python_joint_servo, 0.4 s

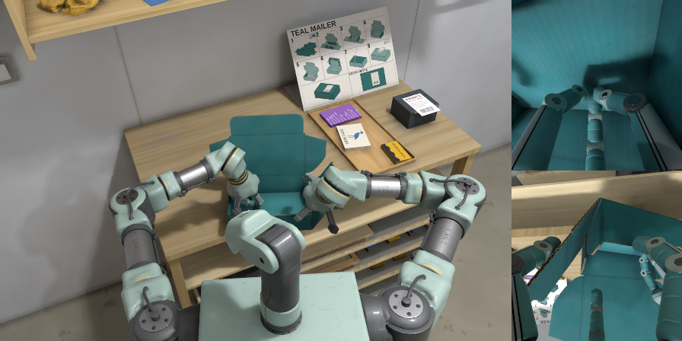R joints 86 40 -82 129 -155 103 160, 510 -119 96, 56 15 -81, 17 94 29, 94, tips 0 -55 146, 48 28 147, -47 27 147. L joints 84 23 -85 85 -127 89 144, 596 47 16, 21 -22 -95, -27 92 -28, 0, tips 0 2 145, 4 -7 146, -6 -6 147. Torso joints 310. Base. Camera -382 19 1061, 73 1 -68, -4 -100 -5
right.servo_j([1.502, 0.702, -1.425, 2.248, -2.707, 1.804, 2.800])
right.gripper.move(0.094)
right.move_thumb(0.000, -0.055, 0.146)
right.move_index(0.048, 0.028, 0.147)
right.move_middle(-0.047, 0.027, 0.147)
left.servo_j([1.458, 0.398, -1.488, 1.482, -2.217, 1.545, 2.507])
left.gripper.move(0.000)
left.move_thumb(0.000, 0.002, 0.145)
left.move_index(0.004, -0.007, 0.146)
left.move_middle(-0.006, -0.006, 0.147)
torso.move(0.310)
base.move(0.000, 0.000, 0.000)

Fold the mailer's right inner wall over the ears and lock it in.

right.servo_j([1.421, 0.677, -1.401, 2.234, -2.726, 1.709, 2.800])
right.gripper.move(0.039)
right.move_thumb(0.000, -0.034, 0.145)
right.move_index(0.023, 0.014, 0.144)
right.move_middle(-0.023, 0.014, 0.144)
left.servo_j([1.440, 0.399, -1.489, 1.474, -2.215, 1.530, 2.498])
left.gripper.move(0.044)
left.move_thumb(0.000, -0.024, 0.125)
left.move_index(-0.028, 0.016, 0.113)
left.move_middle(0.029, 0.016, 0.113)
